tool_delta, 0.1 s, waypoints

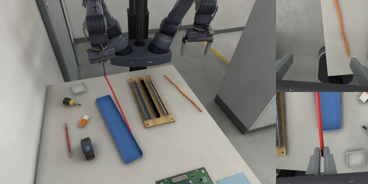R -157 496 668, 0 100 0, -90 0 -44, 6. L 282 465 785, 0 100 0, -100 0 -9, 110. Base. Camera 650, 0 68 73, 100 0 0

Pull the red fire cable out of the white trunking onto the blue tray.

R529528547500501498494 L499500500 B500500500
